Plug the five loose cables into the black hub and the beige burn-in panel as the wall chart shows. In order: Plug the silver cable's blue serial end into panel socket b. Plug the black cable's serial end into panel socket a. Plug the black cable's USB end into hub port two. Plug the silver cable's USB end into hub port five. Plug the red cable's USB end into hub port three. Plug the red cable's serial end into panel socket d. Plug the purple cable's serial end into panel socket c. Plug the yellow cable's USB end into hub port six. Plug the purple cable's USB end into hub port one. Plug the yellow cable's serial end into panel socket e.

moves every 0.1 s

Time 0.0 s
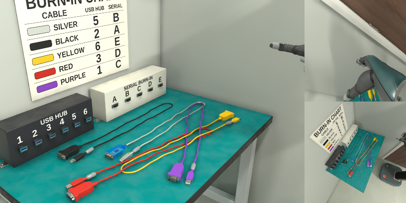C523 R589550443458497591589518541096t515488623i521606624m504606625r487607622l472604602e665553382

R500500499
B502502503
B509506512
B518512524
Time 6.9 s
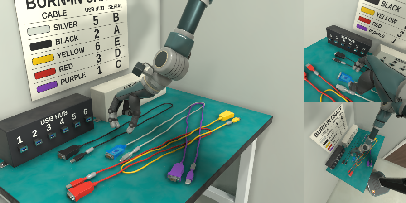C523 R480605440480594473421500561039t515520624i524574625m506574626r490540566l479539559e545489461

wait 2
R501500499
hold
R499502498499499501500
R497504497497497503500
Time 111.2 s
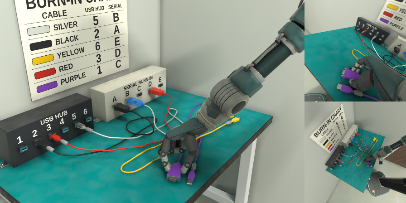C523 R516621414489595472406499535023t515528624i524567626m506567625r490540562l479539555e600515425

Rr500500497l500500498
R500500499
R500496499m500491497r500501497l500501498
R500490500t502518495i499488497m500492498l500501498
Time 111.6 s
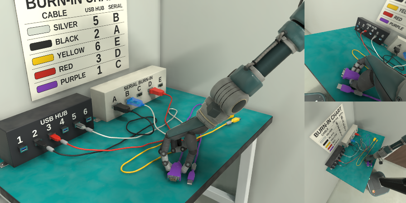C523 R517620414489595472406500535023t515528624i524566626m506567625r491540559l479540553e600515425

R499482507500505500500t502515496i499490497m500494498l500501498
R498478516500511500500r499501498
R496478528500519500500t502516496l500501499
R494479537501525500500r499501499
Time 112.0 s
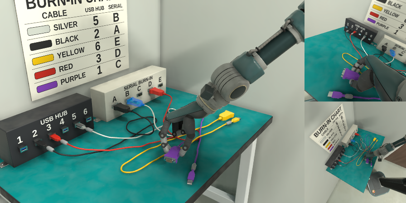C523 R515611423484595474415500553024t514527625i524566626m507567625r490542556l478541551e604510423

R494480542501528500500
R494482543501528500500t503519495i498489498m499493498r500501499
R493486545500528500500t503521494i498488497m499492497
R492491546500528499500t503522493i498487496m499491497e493520489
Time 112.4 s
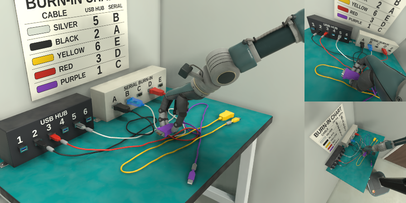C523 R513604443475595483444500583024t515528625i524566626m506566625r490542556l478541551e608514415

R492496548501528499500r500501500e487525491
R492499549501528500500e482529491
R493501550501529500500m500492497e476531493
R492501550501529499500e470532497
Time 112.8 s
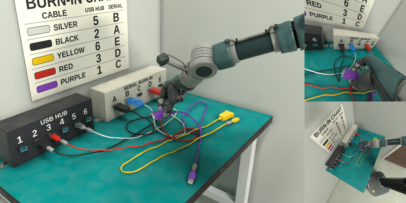C523 R510604465471596494482500598023t515528625i524566626m506566625r490543556l478541551e601525412

R492501550501528499500e465531501
R492500550501528499500e460529504
R492500550501529499500e455526508
R491500549501529499500e450523512
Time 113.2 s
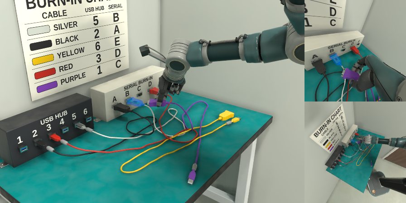C523 R507605487472596507523500597023t515528625i524566626m506566625r490543556l478541551e585537413

R490502548502528499500e446518515
R490505545502527499500e443514517
R489511536501525499500e443509516
R489515527501521499500
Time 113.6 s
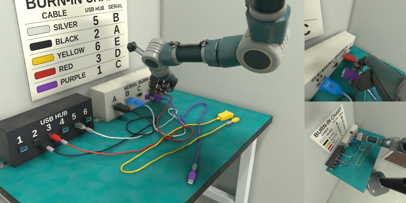C523 R503609504477596517558499582023t515528625i524566626m506566625r490543556l478541551e563543419

R490511517501513499500
R493504509501505500500
R497499503501501500500t502519495i498488497m500493498
Rt502516495i499490497m500495498
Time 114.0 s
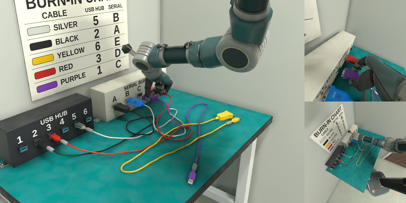C523 R500611508479596519564498577024t515528625i524566626m506566625r490543556l478541551e552543422

hold
hold
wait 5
R501499499
R502499499
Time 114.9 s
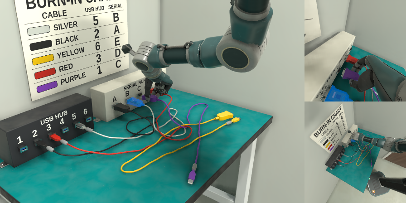C523 R500611508479596520564498577024t515527624i524566626m507566625r490543556l478541551e552543422

hold
hold
R500499499
R499499499500501500500
